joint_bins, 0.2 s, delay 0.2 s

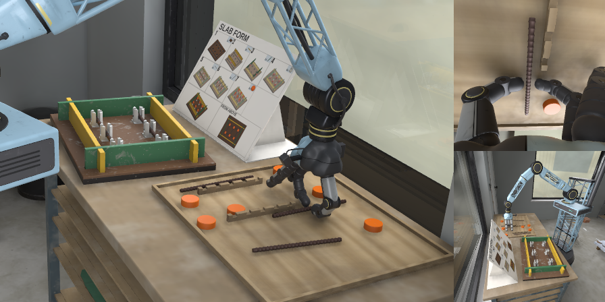R joints 24 57 6 89 -5 34 -88, 755 -240 810, 1 5 -100, 32 95 5, 19, tips 0 -22 158, 30 122 160, 0 20 160, -30 125 157. Torso joints 571. Camera -492 -1059 1556, 70 60 -39, 67 -74 6

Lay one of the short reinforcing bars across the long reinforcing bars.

128 128 128 128 128 128 128 9 128 128 128 128 128 128 128 126 128 128 128 128 128
